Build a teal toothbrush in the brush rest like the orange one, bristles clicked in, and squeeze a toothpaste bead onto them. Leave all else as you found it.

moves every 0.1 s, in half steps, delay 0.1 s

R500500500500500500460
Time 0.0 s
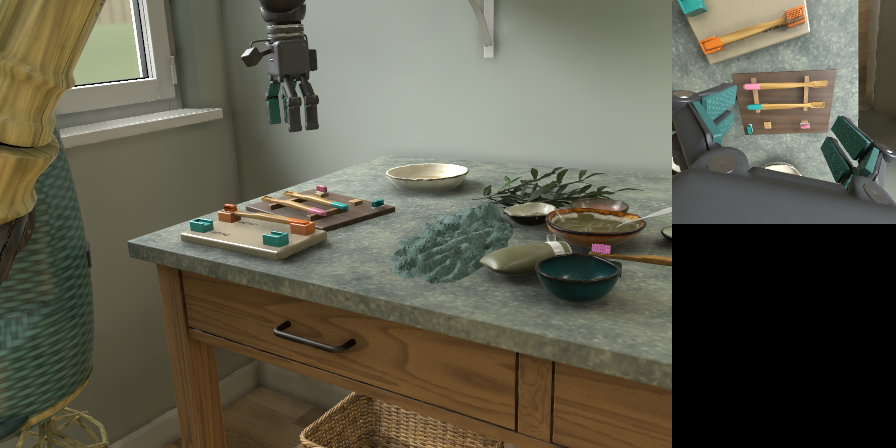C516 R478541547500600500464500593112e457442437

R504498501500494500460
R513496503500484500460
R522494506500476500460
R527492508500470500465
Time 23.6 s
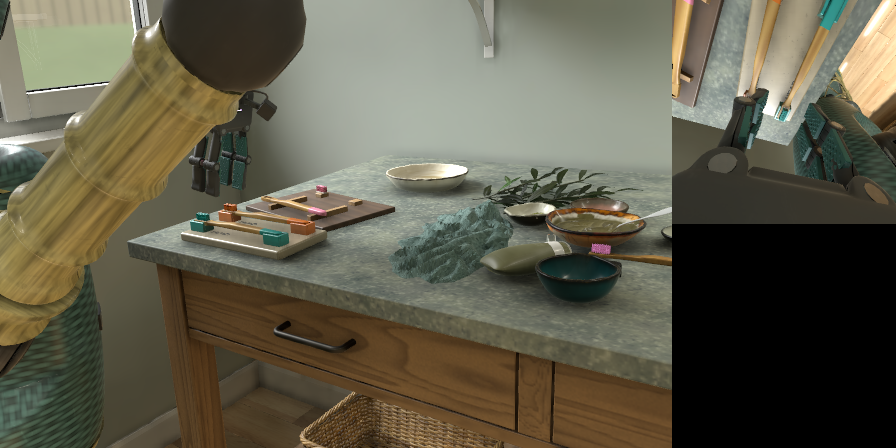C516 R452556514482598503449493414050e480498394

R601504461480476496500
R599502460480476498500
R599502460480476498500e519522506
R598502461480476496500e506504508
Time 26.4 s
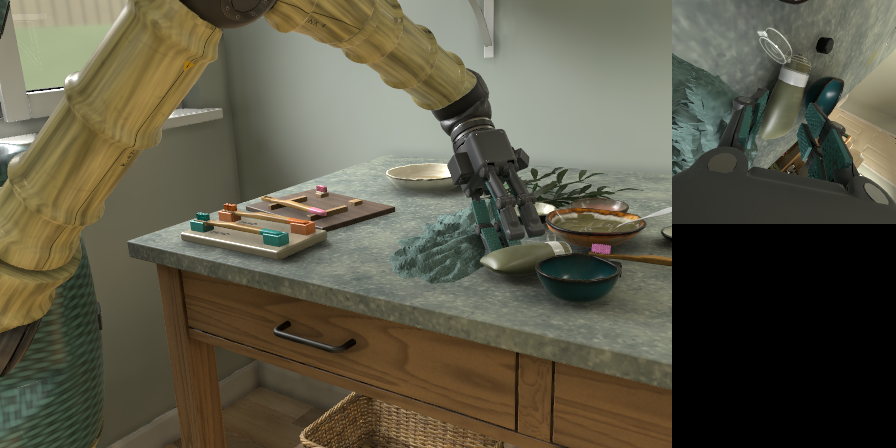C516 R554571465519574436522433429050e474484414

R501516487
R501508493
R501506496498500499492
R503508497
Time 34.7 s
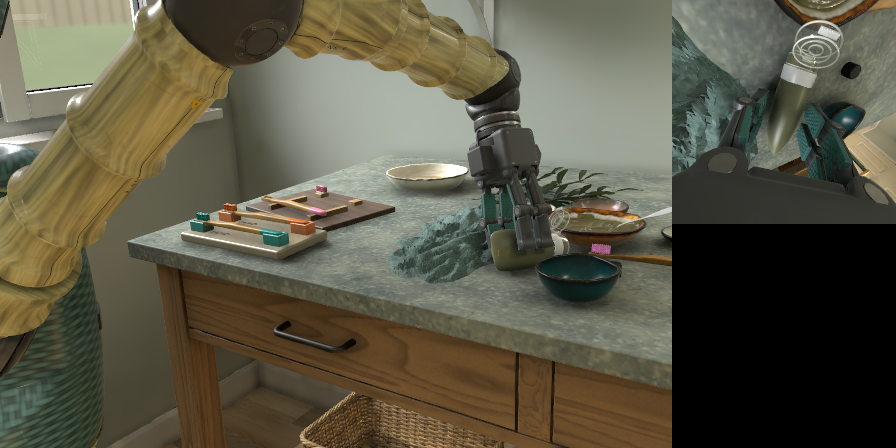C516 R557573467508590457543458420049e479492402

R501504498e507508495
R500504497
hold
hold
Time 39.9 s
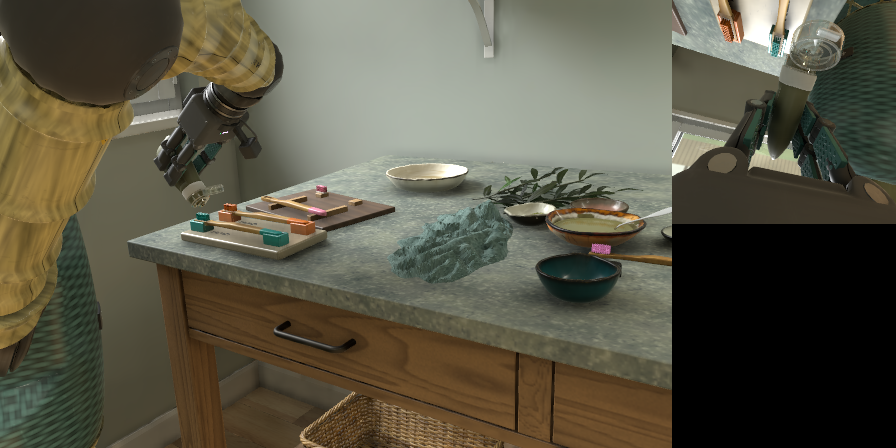C516 R435549512439564546440500420033e460496367

hold
hold
hold
hold
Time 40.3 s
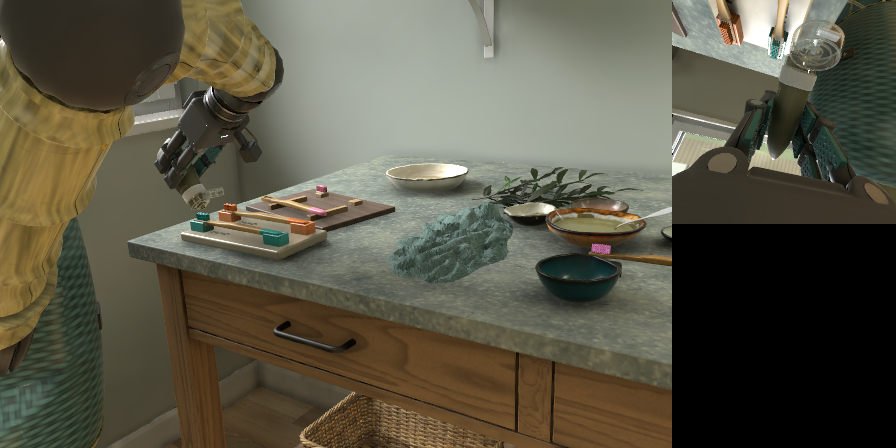C516 R435550512439564546440500420033e460496367

R501502520500500500496
R502504537
R502504547
R498504541499502502500
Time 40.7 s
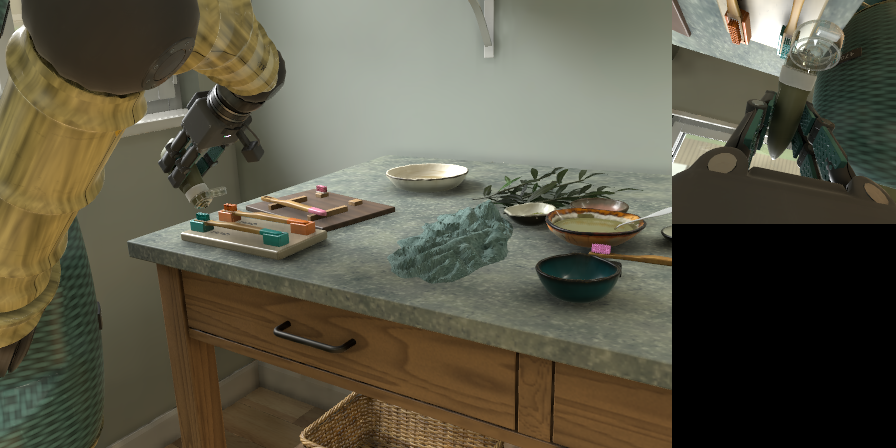C516 R435550517439565546440499420031e462494372

R491508532
R485510524
R484508515
R487504512
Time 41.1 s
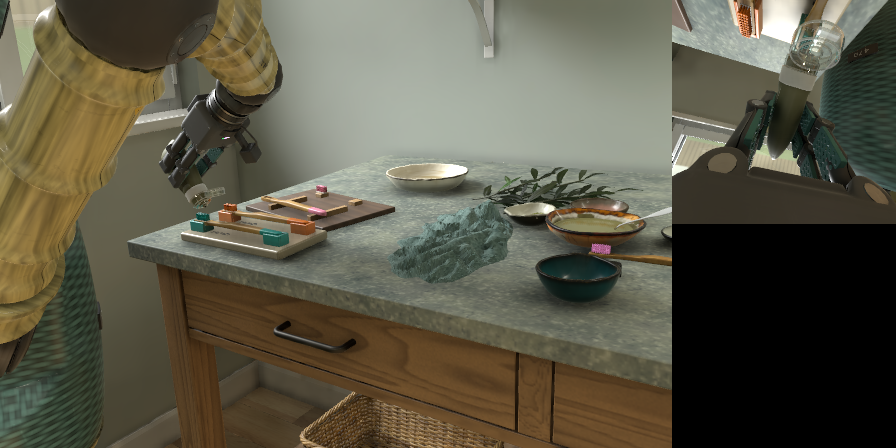C516 R433552524439565546439499420031e464491380

R492502506
hold
hold
hold
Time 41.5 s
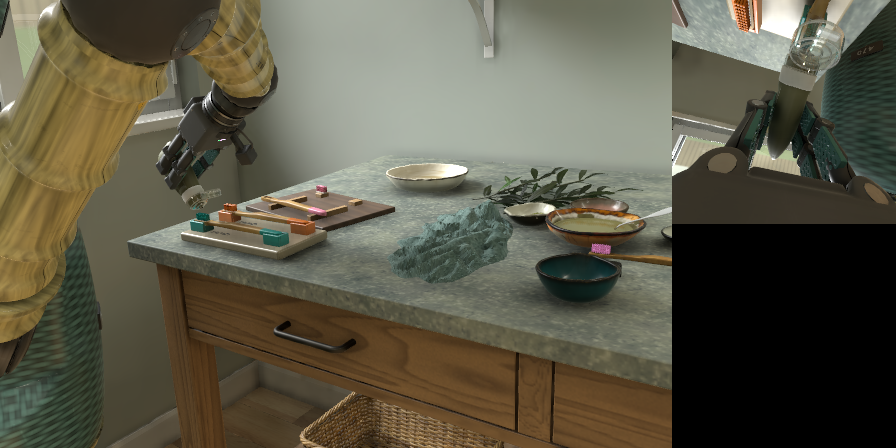C516 R431553525439564546439499421031e465490381

R500496500
R500496500498498499495
hold
hold
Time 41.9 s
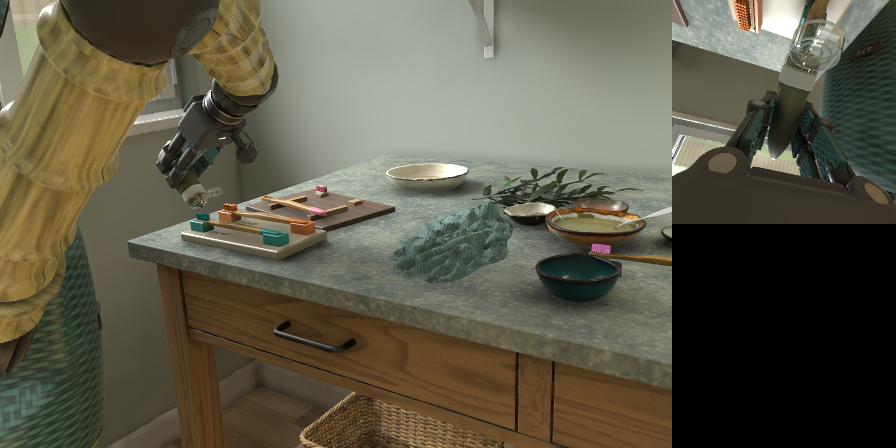C516 R432552525439565545440499420029e465490382

hold
hold
R499498502
hold
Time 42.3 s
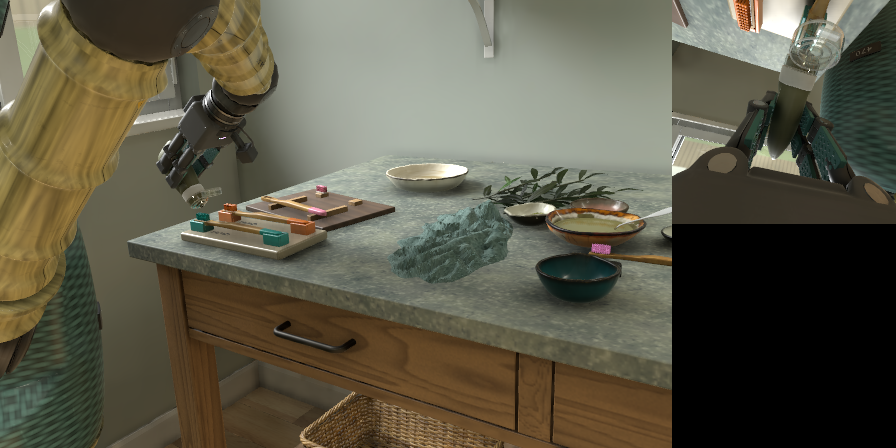C516 R432552525439565545440498420029e465490382

hold
hold
R499500502
R496500505
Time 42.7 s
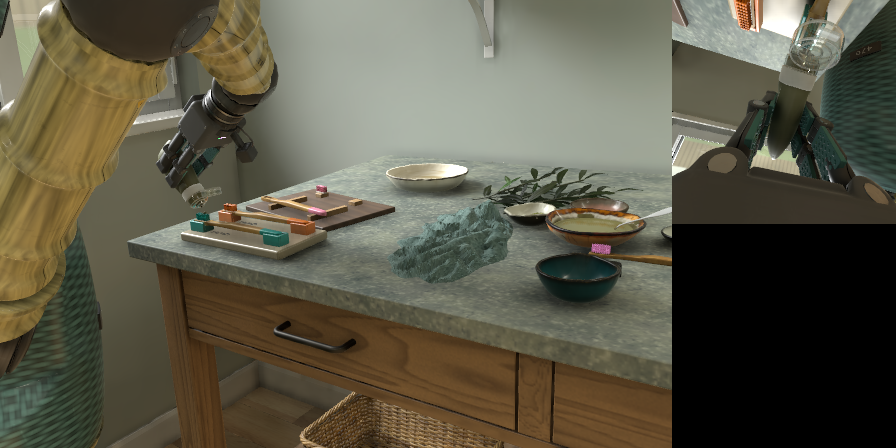C516 R431552525439565545440498420029e464489382

R495500503
R495500503
R495498503
R495498506
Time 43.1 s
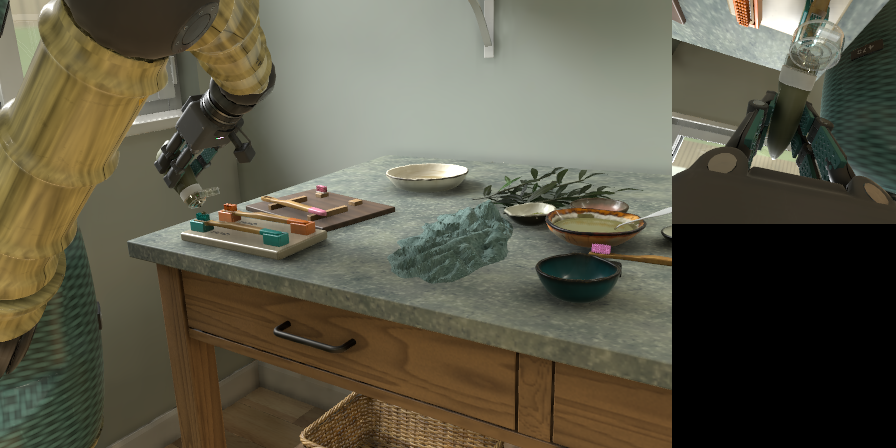C516 R430552526439565545440498420029e465489383

R495500506
R496500505
R496498502
R495500503500500500509
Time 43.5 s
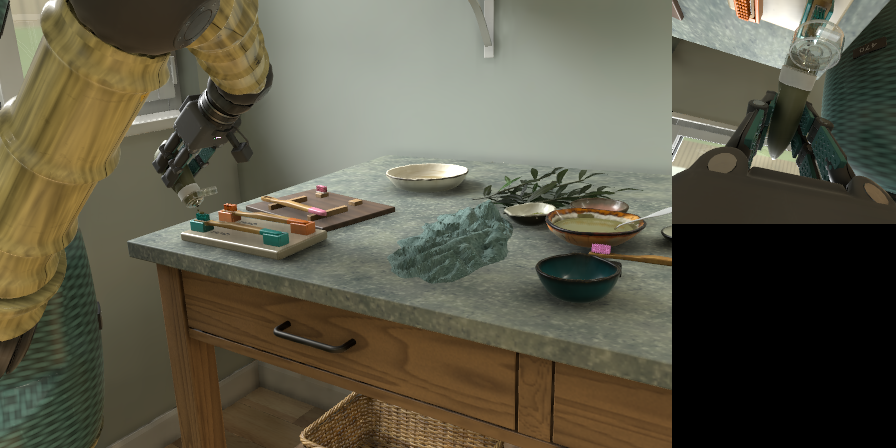C516 R429552527439565545440498420029e465488384

R496500505
R496498505
R496498502500500500507
R496500502
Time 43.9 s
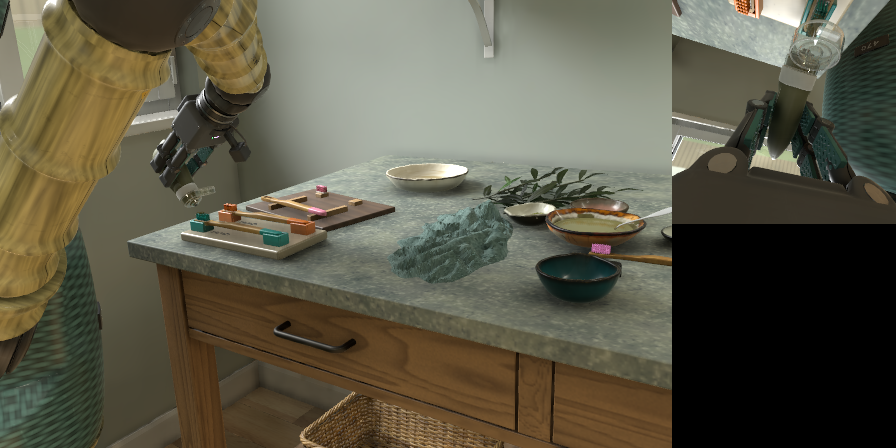C516 R428552527439565545440498420031e465488385

hold
R499496502
R500482500
R500470500
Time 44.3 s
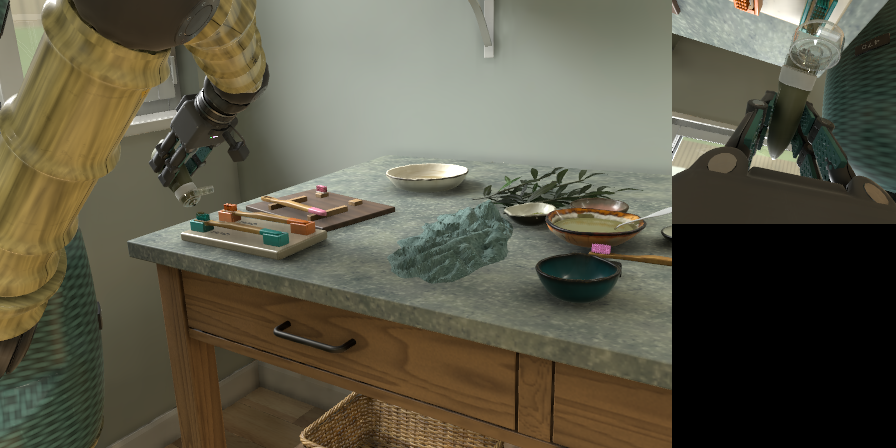C516 R428551527439565545440498420031e464487384

R500478500
hold
hold
hold
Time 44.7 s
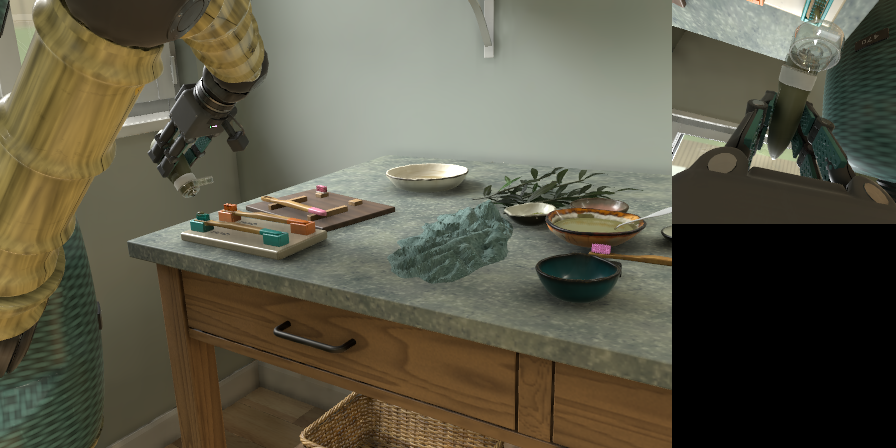C516 R428548527439565545440498420031e463487384

R506500481500500500508
R514504459
R519504448
R521506449
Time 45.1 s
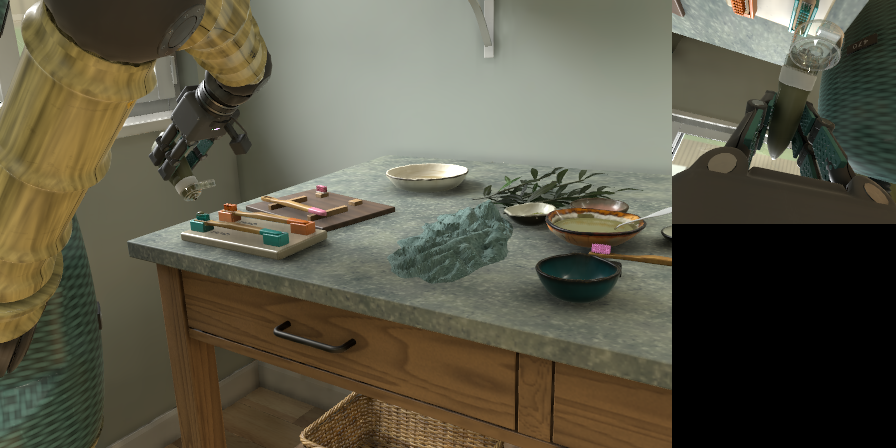C516 R431549520439565545440499420031e462491376

R517504456
R513502464
R506502481
R501500496
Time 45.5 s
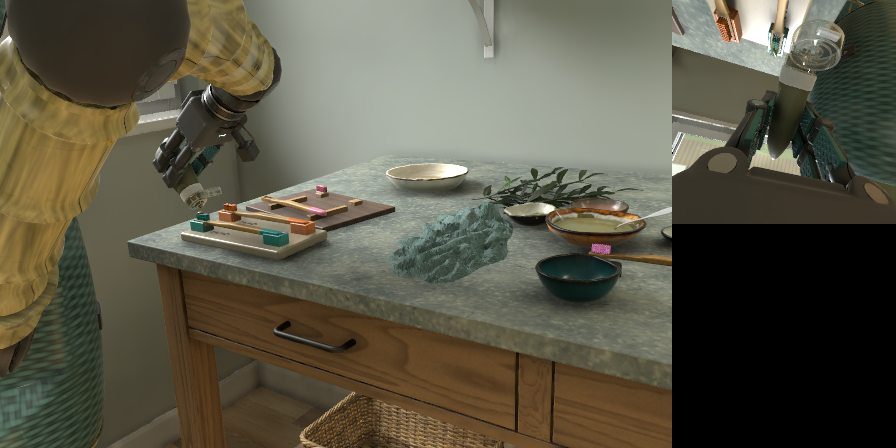C516 R434549512439565545440499420031e461496368

hold
hold
R503500518
R505502537e510478538
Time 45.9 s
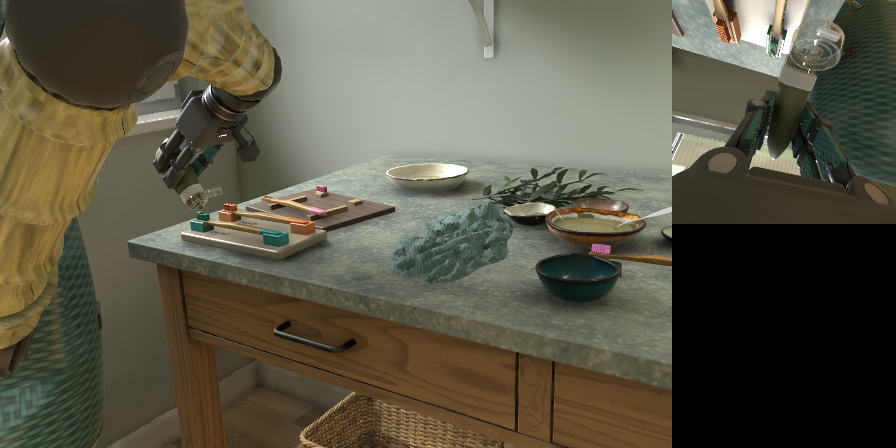C516 R434550513439565545440498420031e461495370

R504504546501500498500
R500504543
R491508532
R485510524
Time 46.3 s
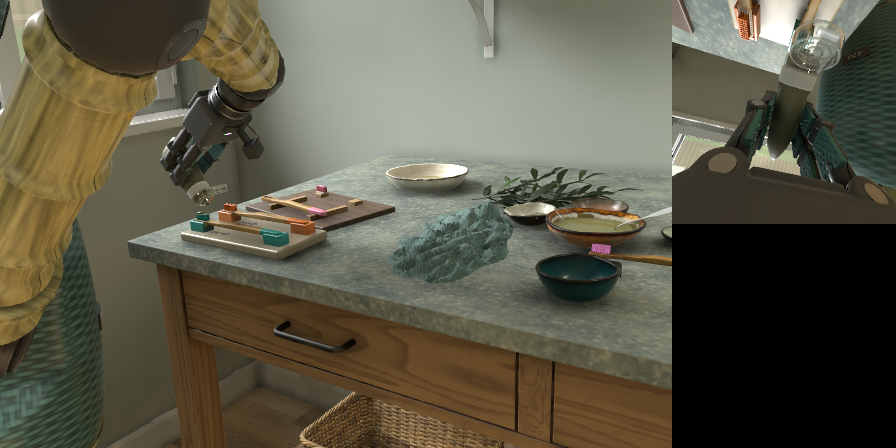C516 R434551522439565545440499420031e463491377

R483508517
R485504511
hold
R497500500
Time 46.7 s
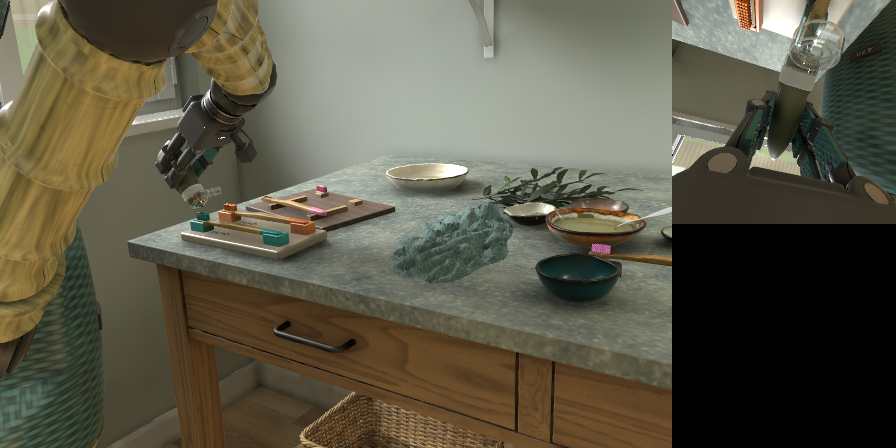C516 R431552525439565545440499420031e464489382

hold
hold
R500498503
R500498503500500500505
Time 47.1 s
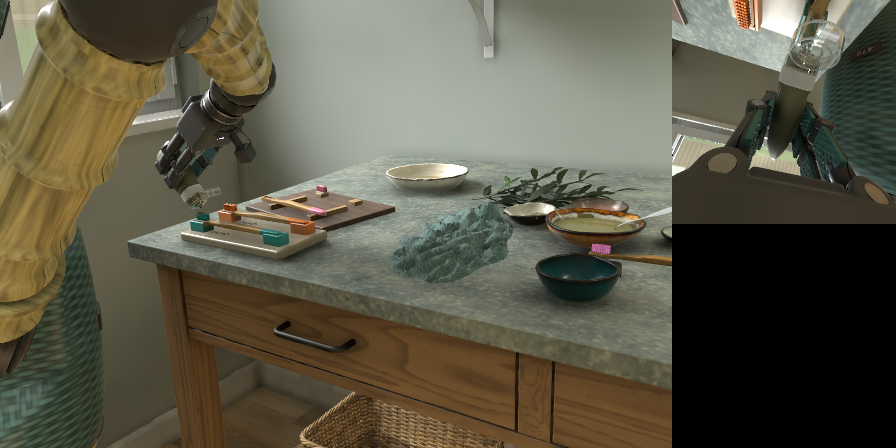C516 R431552525439565545440499420031e464490382

hold
hold
hold
hold
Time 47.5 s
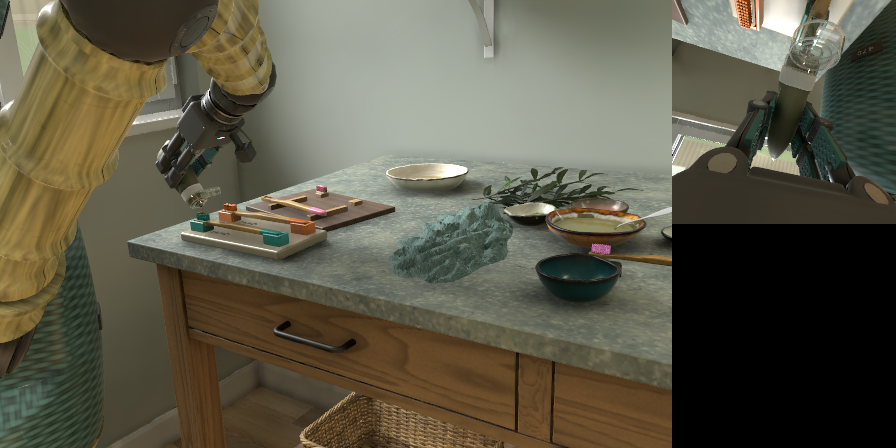C516 R431552525439565545440499420029e464489382

hold
R499500502
R496500505500500500509
R493500505
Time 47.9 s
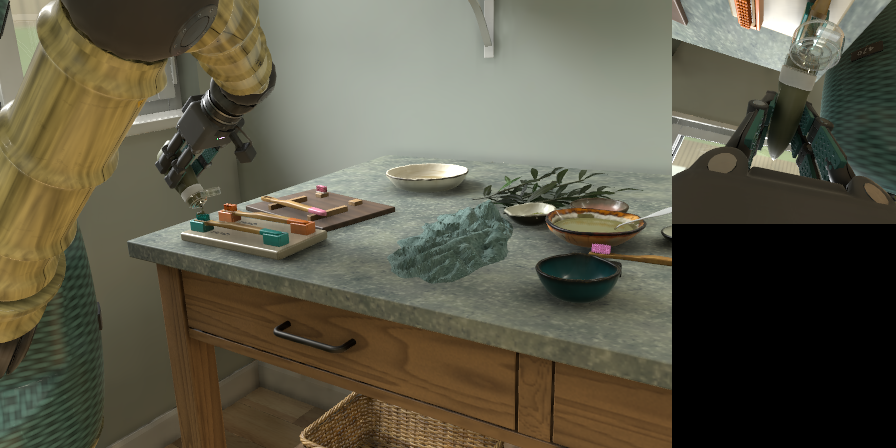C516 R431552525439565545440499420029e464489382

R493500505
hold
R497498503
hold
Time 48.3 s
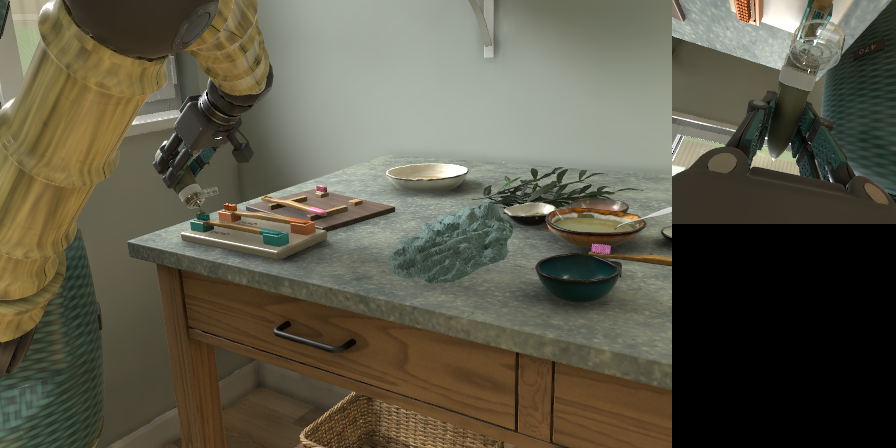C516 R430552526439565545440499420031e464489383

R500496500
R501484493
R505472483
R510482461
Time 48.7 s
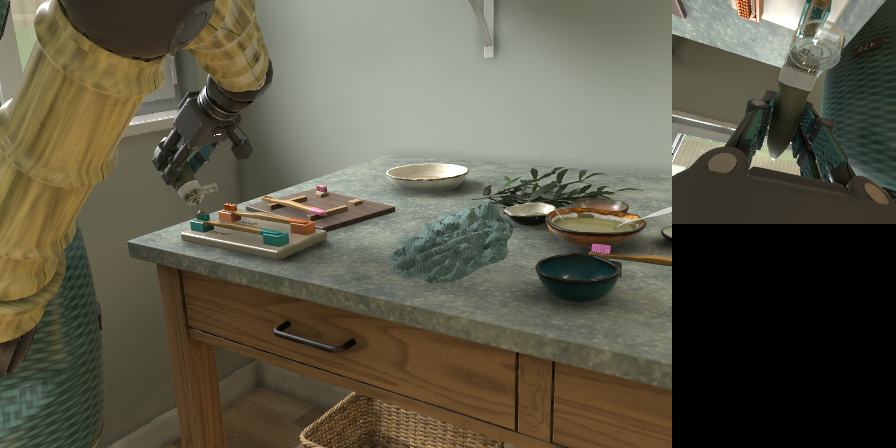C516 R430550525439565545440499420031e464489382

R516498445
R515504444
R513502455
R507502477
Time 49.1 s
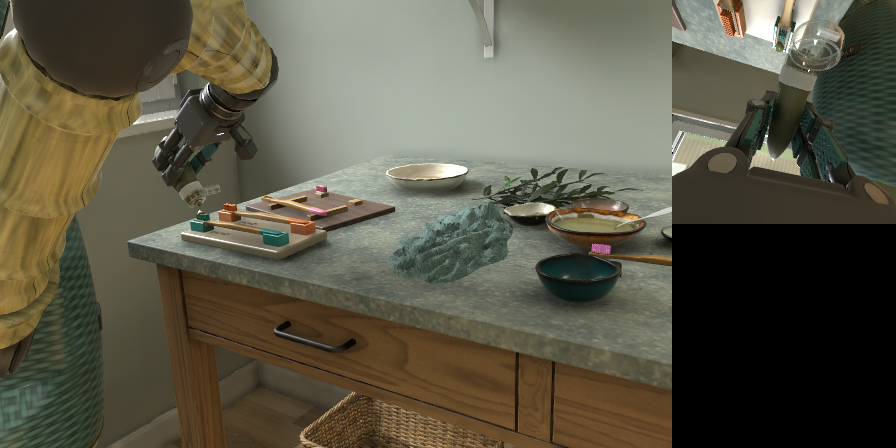C516 R433549513439565546440500420031e460496368

hold
R499500502
hold
R504500498
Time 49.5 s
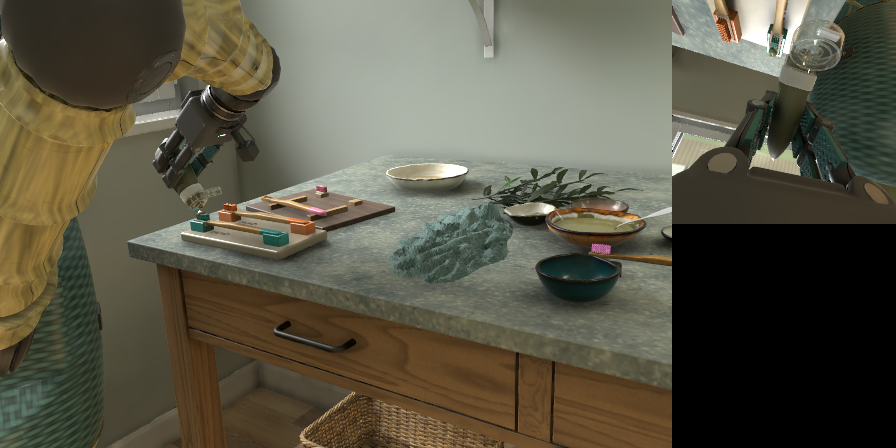C516 R434549512439565545440499420031e460496368

R526502488495494496500
R551502478494486492500
R575504470491480489500
R590506462488478487500
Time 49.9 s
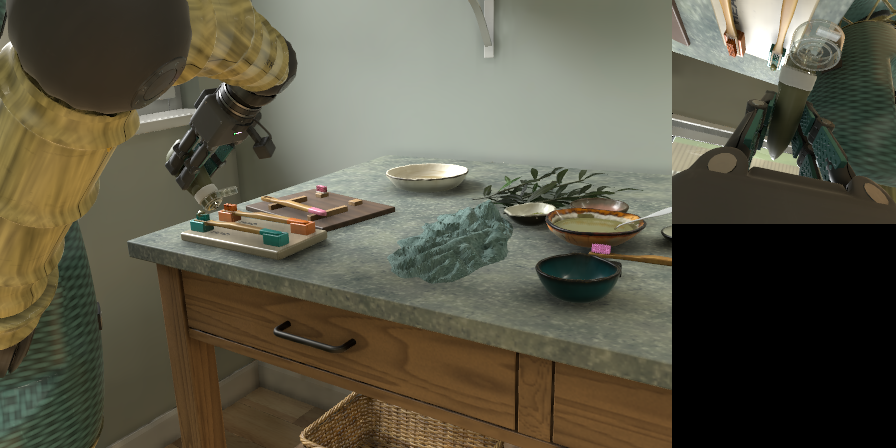C516 R442550509439569539446499416031e461497368

R595506458488476484500
R595506458486474482500e514492526
R597506460486472482500e516490530
R597506460486474482500
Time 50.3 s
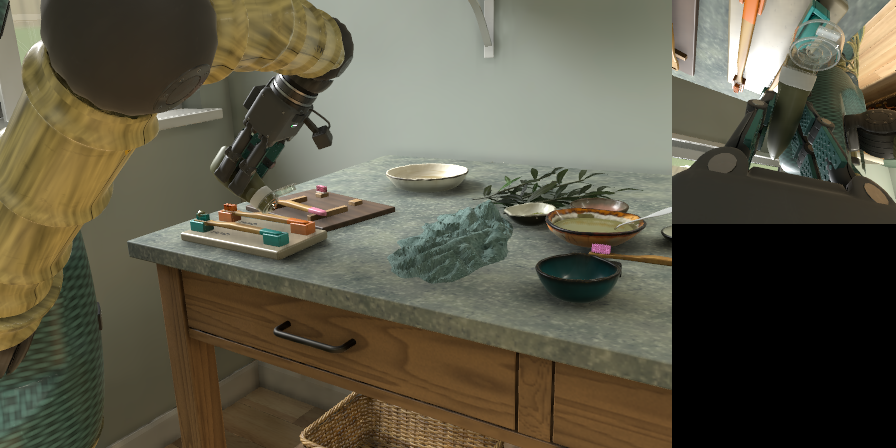C516 R463551499441578521462497408031e465498371

R598508458486474482500
R598506458488474484500
R598506458488474484500
R599506457486474482500
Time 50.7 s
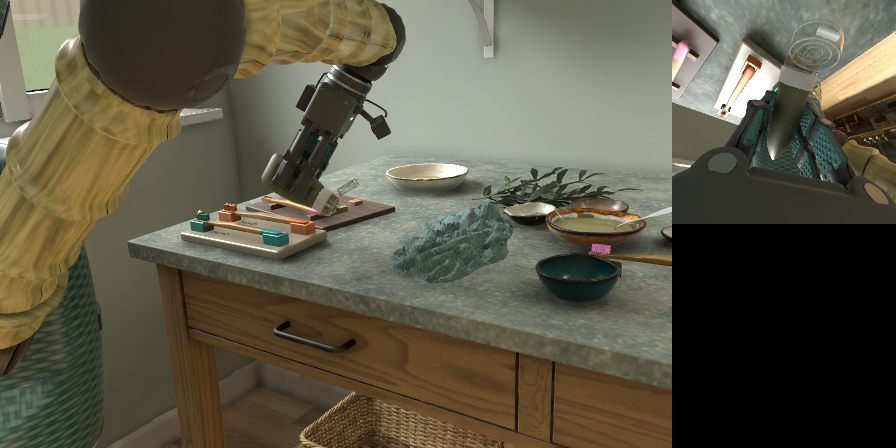C516 R485553490449586504480492402031e469498376

R598506458486474482500
R597506460486472482500
R598506458486472482500
R598506458486474482500
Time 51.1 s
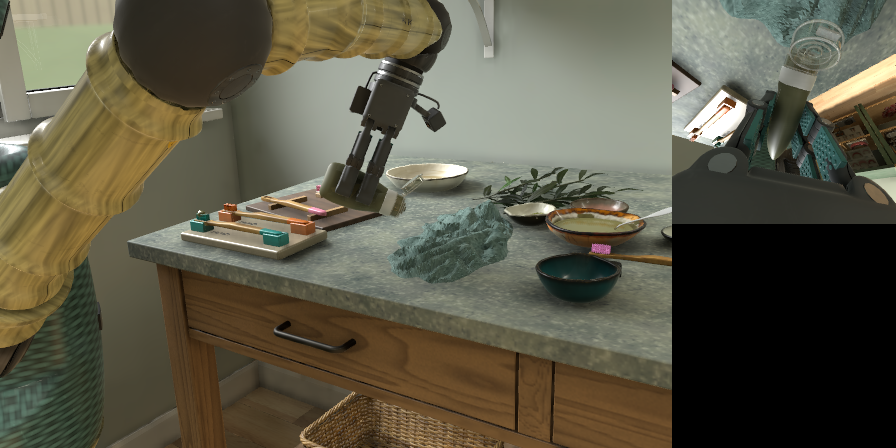C516 R506555481460591486498484401031e473499382

R598504458486474482500e502478534
R598504458486474482500e489460543
R597502460486474482500e490462542
R598504458487472481500e501484530
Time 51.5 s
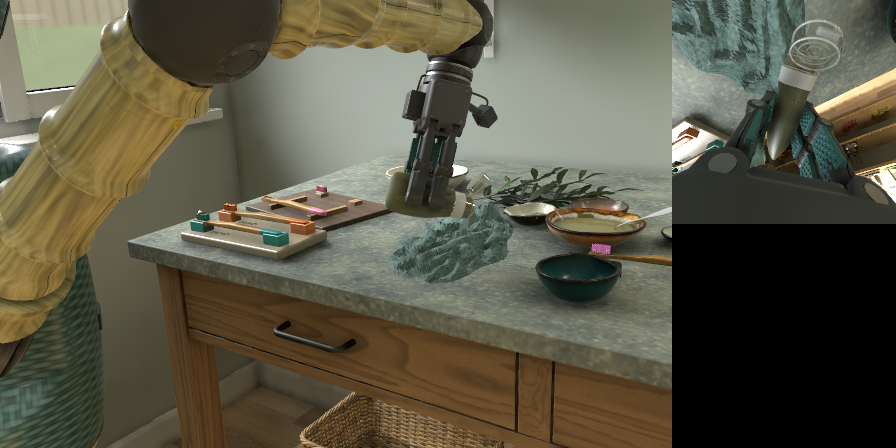C516 R528556471475592471514474404031e474495389

R599506457487472481500e511502518
R595508458488474484500
R582518468489476485500
R562534475490480484500
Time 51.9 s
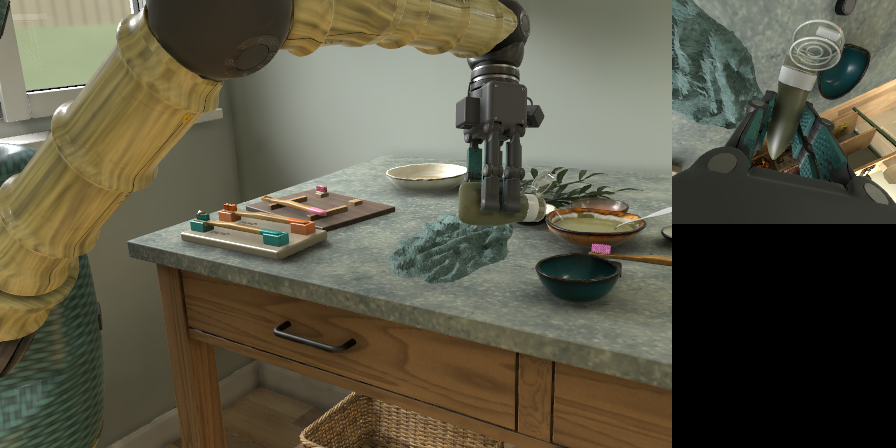C516 R551559462494591459530463412031e477495394

R536544484493484486500
R514548493497488492500
R503546500500492494500e508516488
R500540503501494496500e508516488
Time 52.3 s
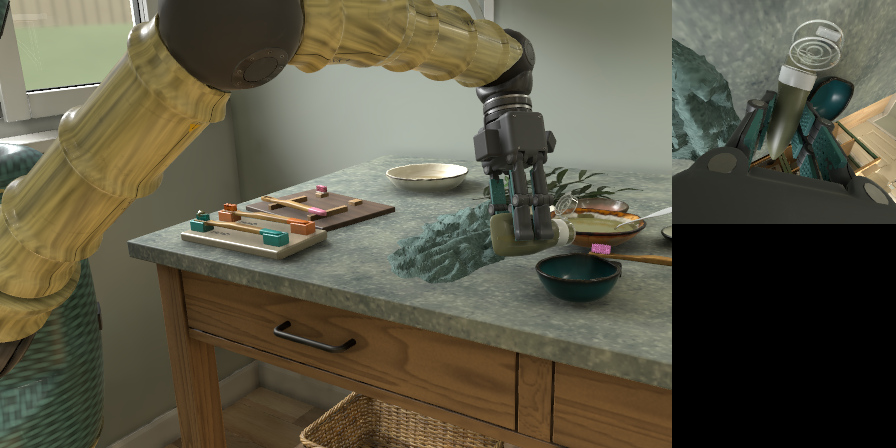C516 R556568459503590456535458416031e479497394

R500528500e507512492
R500516500
R499508502
R499506502
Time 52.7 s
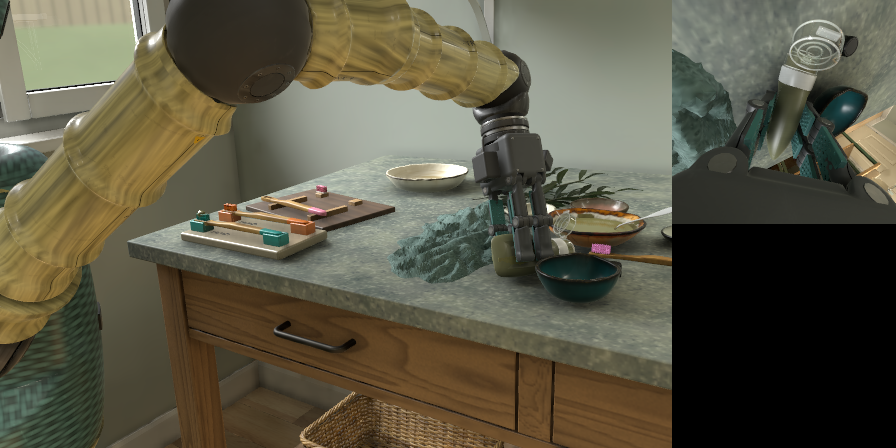C516 R556574459505590457536458417031e480499392

hold
hold
hold
hold
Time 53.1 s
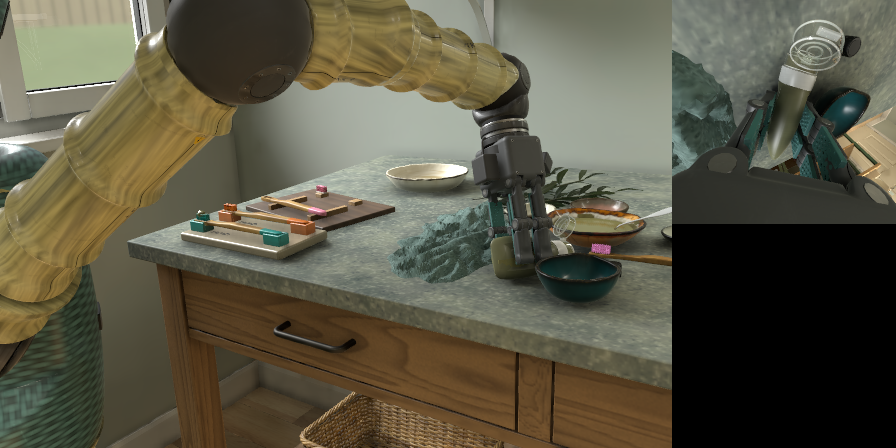C516 R556575459505590457536458417031e480500392

R500500500498500499518
hold
R500500500500500500500
hold
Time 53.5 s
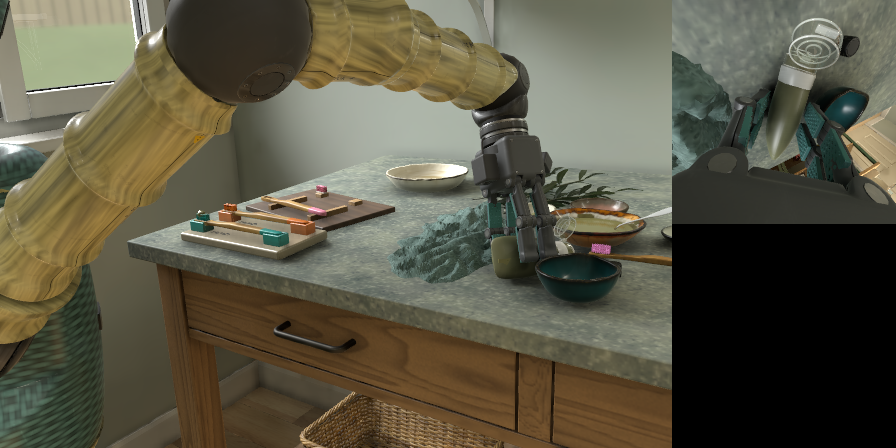C516 R556574459506590456536457417049e480499392

R497500503
R495500509
R495498514
R497496516
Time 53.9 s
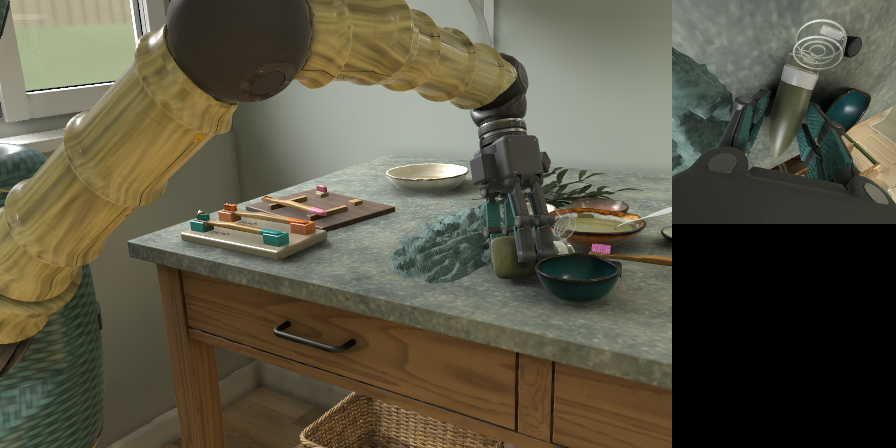C516 R556574461506590456536457417049e480499393

R494494516
R494494516
R495490514
R497486513
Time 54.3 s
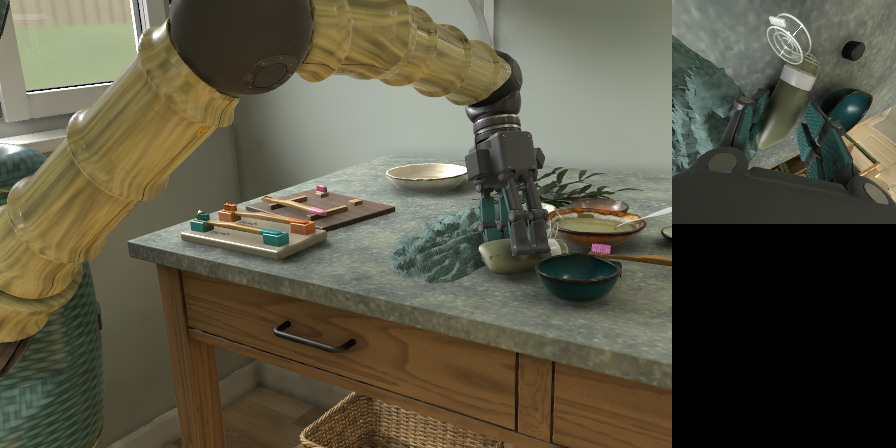C516 R555573464506590456536457417049e480498396

R497478513500500500507
R495466517
R497448516500500500540e494486510
R498432511e491484508
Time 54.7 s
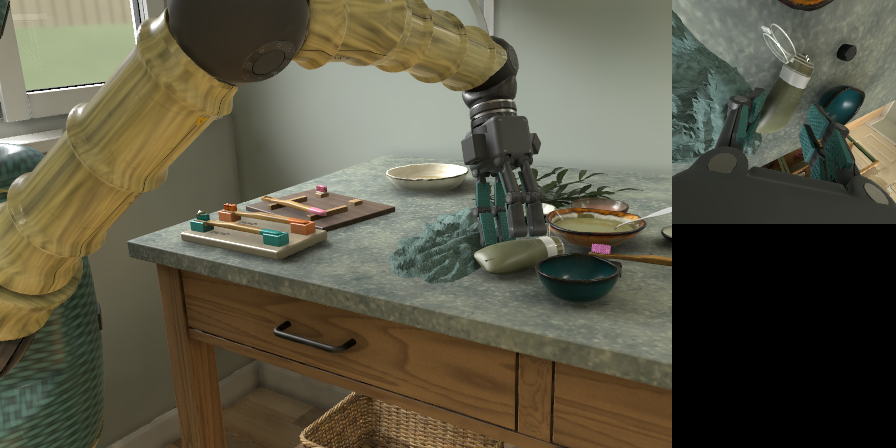C516 R554565467506590456536457417068e479495398

R499426504e485480508
R499424504e484478510
R499434502
R500452500
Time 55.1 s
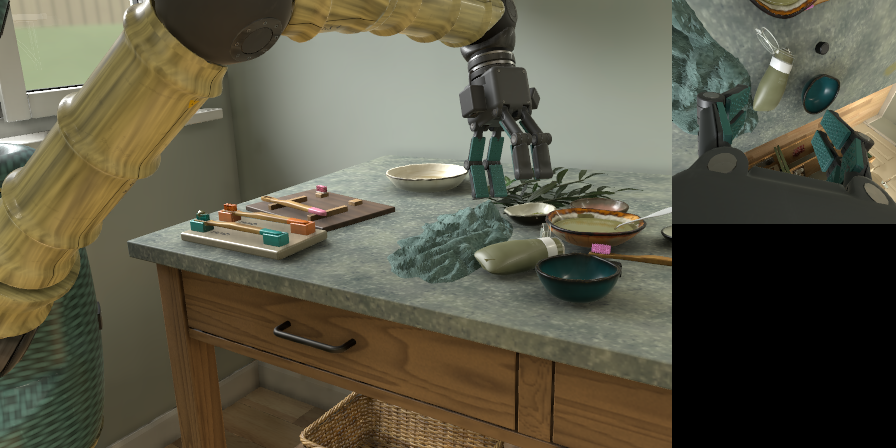C516 R554551468506590457536458417090e477492399

R500472500
hold
hold
R500500500
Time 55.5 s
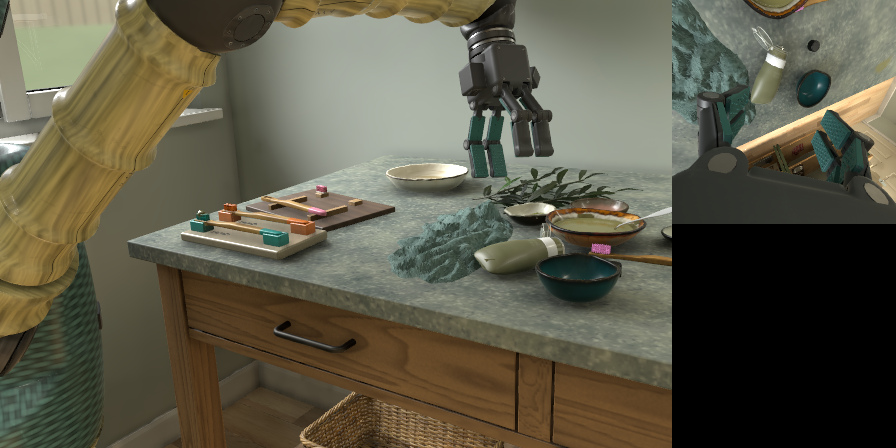C516 R554546468506590456536457417090e475489400

hold
hold
hold
hold
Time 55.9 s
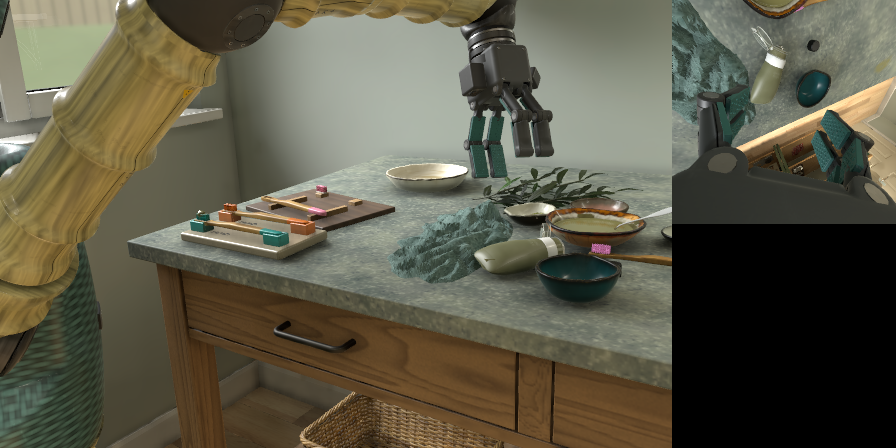C516 R554546468506590456536457417090e475489401

hold
hold
hold
hold
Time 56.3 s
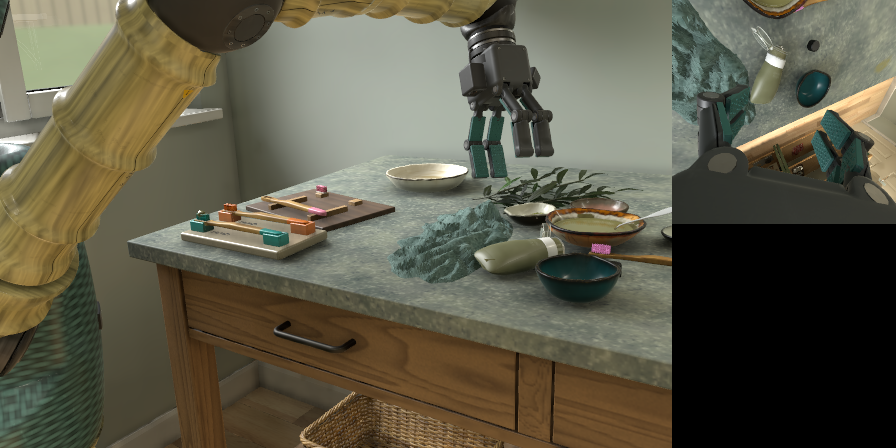C516 R554546468506590456536457417090e475489401

hold
hold
hold
hold
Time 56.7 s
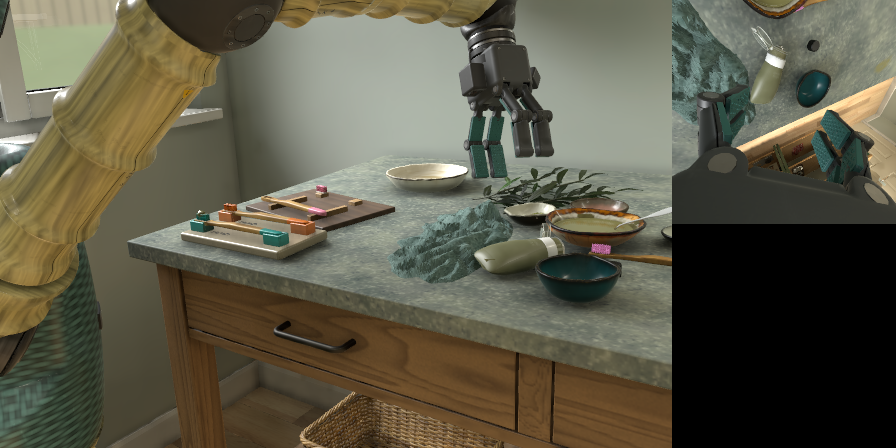C516 R554546468506590456536457417090e475489401

hold
hold
hold
hold
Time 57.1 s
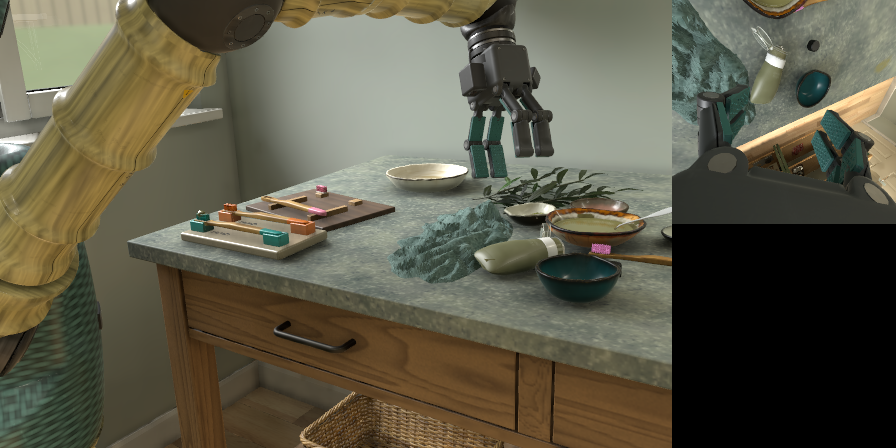C516 R554546468506590456536457417090e475489401

done
